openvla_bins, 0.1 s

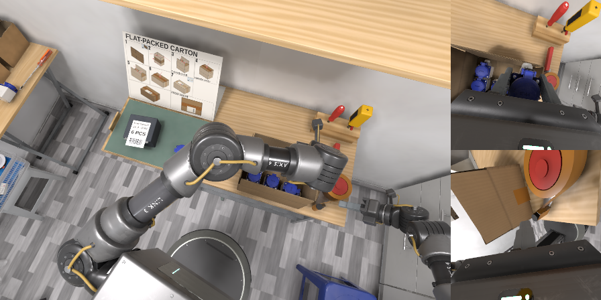R 425 197 907, -70 -8 70, 58 51 64, 0. L 278 3 813, 22 -8 97, 95 25 -20, 54. Base. Camera 1046, 1 -33 -94

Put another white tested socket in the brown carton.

128 128 128 128 128 128 1 128 134 146 128 128 128 103 128 128 128
